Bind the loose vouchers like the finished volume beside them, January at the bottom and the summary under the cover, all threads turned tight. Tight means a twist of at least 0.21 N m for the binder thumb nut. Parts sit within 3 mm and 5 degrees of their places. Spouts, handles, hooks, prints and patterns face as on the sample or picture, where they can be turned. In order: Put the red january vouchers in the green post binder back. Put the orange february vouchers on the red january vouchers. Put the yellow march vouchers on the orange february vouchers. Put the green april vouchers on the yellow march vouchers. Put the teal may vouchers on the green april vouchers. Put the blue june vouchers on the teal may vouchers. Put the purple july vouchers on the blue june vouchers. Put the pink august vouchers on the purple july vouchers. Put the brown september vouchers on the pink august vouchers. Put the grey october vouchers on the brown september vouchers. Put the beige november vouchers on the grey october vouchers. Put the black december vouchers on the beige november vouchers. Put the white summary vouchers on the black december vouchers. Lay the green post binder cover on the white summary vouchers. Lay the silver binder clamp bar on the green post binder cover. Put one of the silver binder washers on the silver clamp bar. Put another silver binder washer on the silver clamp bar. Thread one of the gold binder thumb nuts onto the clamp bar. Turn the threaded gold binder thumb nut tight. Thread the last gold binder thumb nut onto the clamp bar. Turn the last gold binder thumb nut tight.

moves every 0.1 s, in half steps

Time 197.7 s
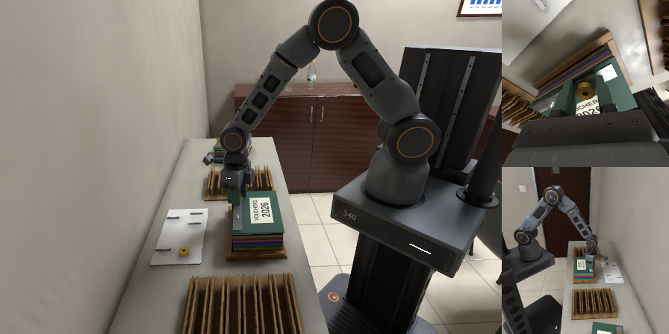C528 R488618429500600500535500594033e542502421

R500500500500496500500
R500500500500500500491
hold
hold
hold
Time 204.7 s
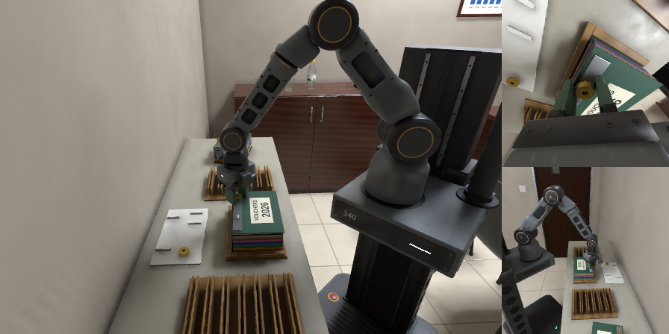C528 R489618429501600500570499572033e542502421

R500500500500392500500
R500500500500430500500
hold
hold
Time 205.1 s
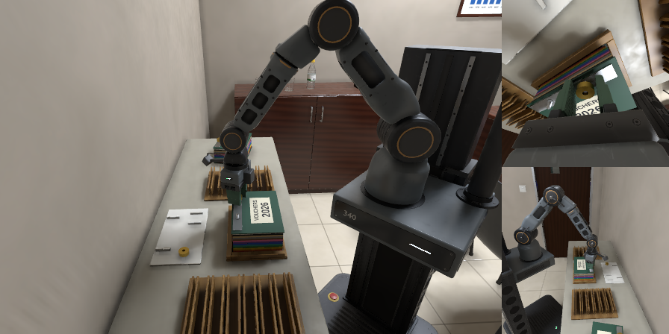C528 R489618429501600500535499594033e542502421

R500500500500500500491
hold
hold
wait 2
R500500500500500500491
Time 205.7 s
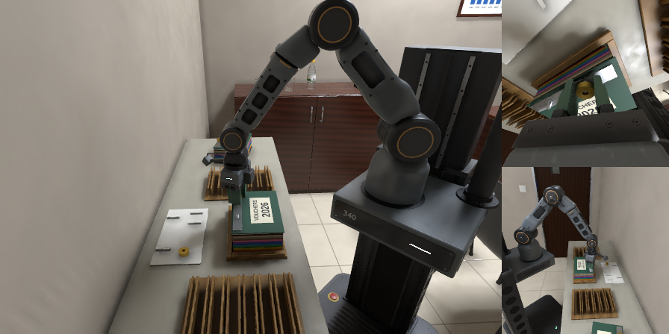C528 R489618429501600500535499594027e542502421

hold
hold
R500500500500508500500
R500500500500546500500
R500500500500588500500
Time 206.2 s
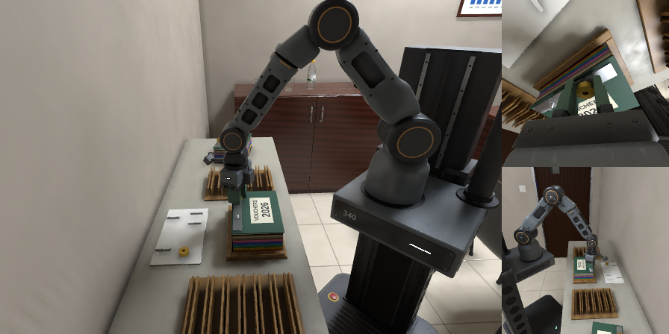C528 R489618429501600500547499588027e542502421

R500500500500612500500
R500500500500616500500
R500500500500616500500
R500500500500614500500
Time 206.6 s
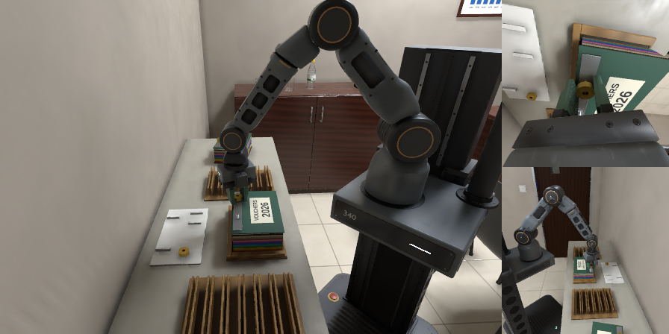C528 R489618429501600500596499526027e541502421

R500498500501616502500
R500498500501616502500
R500498500500616500500
R500498500500614500500
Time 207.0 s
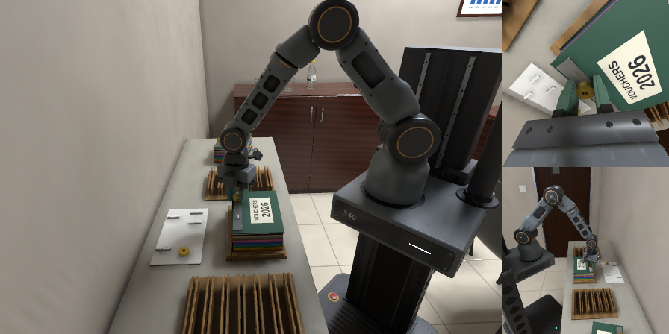C528 R489618429501600500584499446027e542502421

R500498500500616500500
R500498500500616500500
R500498500500616500500
R500498500500614500500
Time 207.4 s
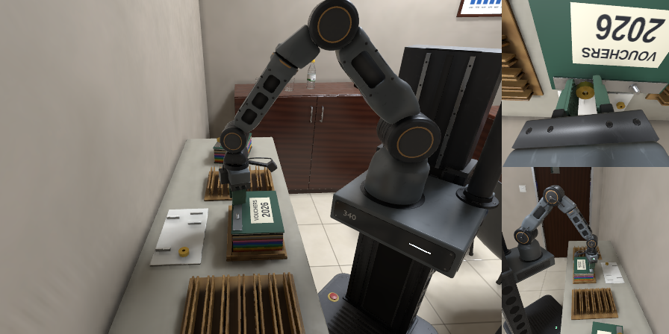C528 R489618429501600500517500401027e542502421

R500498500500616500500
R500498500500616500500
R500498500500616500500
R498498501500614500500
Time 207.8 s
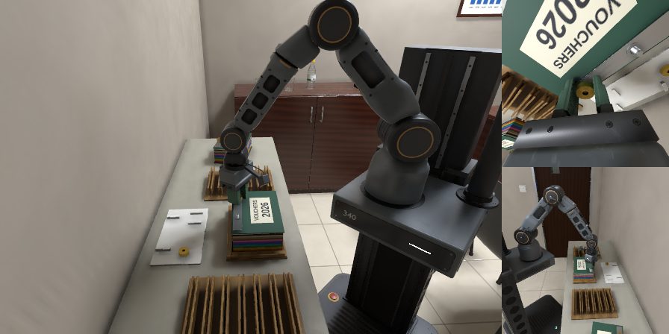C528 R489618429501600500439500421027e542502421

R498498501500616500500
R500498500500616500500
R500498500502616499500
R500498500502614499500
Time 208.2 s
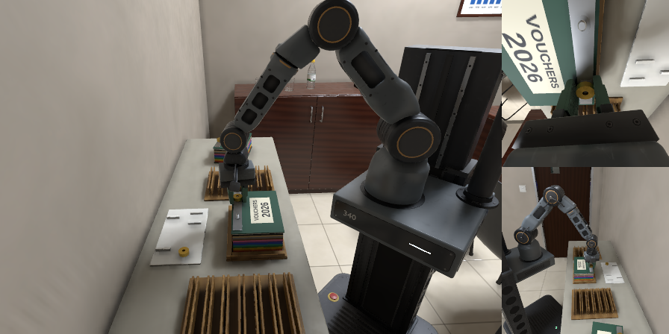C528 R489618429501600500400501493027e542502421

R500498500500614500500
R500498500500616500500
R500498500500616500500
R500498500500616500500
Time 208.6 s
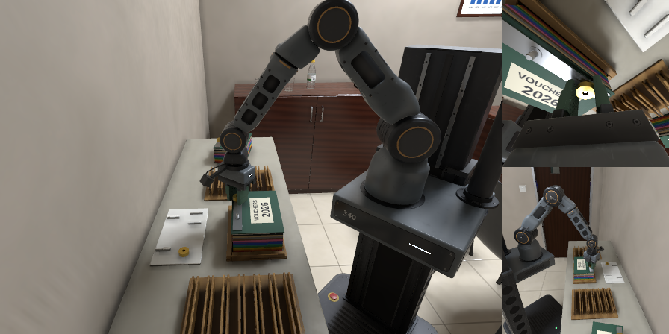C528 R489618429501600500427501569027e541502421

R500498500500616500500
R500498500502608499510
R500498500502568499506
R500498500500526500500
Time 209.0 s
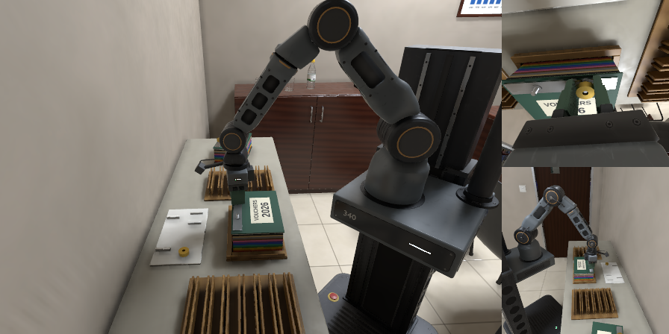C528 R489618429501600500489500599027e541502421

hold
hold
R501498502500500500500
hold
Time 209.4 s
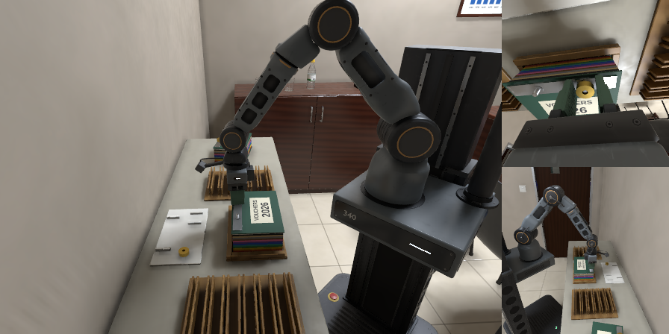C528 R489618429501600500491500600033e542502422

hold
hold
R500500500500454500500
R500500500500408500500
R500500500500386500500
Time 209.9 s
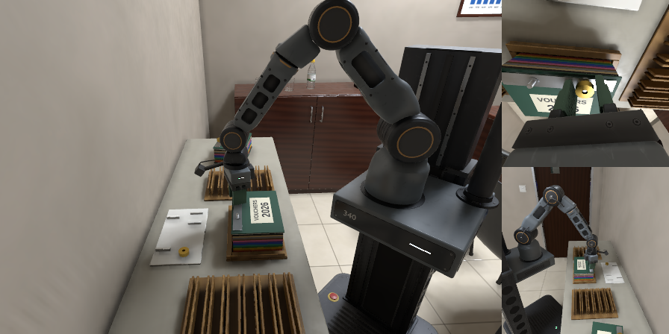C528 R489618429501600500461500592033e542502422

R499500498500384500500
R500500500500384500500
R500500500500386500500
R500500500500386500500
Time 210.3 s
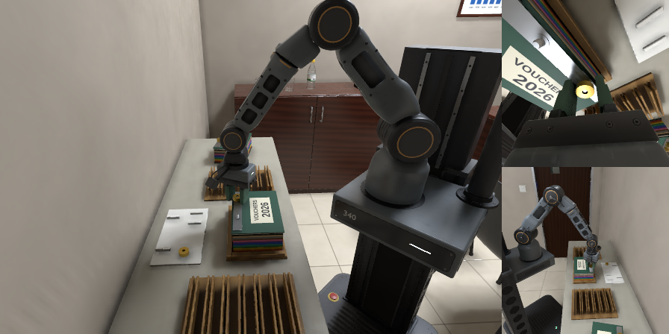C528 R489618429501600500405501533033e542502421

R500500500500384500500
R500500500500384500500
R500500500500386500500
R500500500500384500500
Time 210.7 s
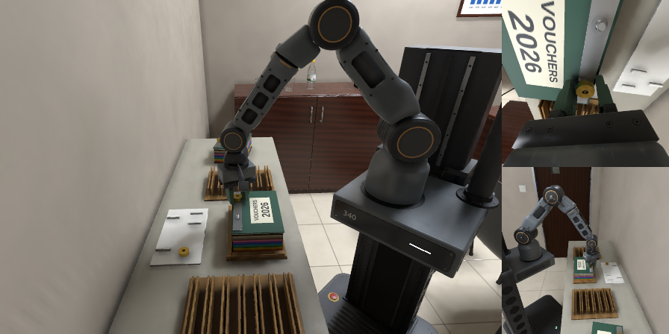C528 R489618429500600500412500452033e542502421

R500500500500384500500
R500500500500384500500
R500500500500386500500
R500500500500386500500
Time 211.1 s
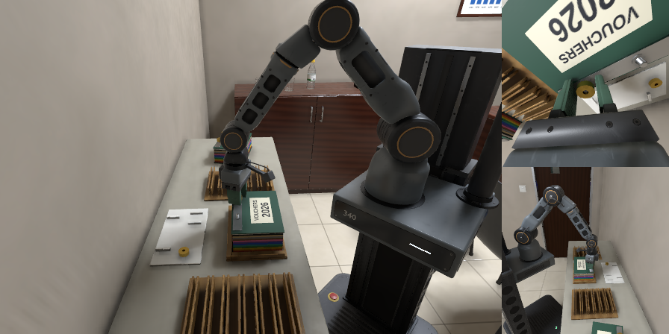C528 R489618429500600500477500403033e542502421

R500500500500384500500
R500500500500384500500
R500500500500384500500
R500500500500384500500
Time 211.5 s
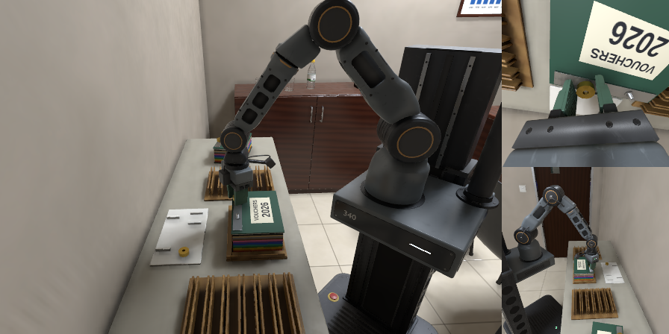C528 R489618429500600500556500417033e542502422

R500500500502384499500
R500500500502386499500
R500500500500386500500
R500498500500384500500
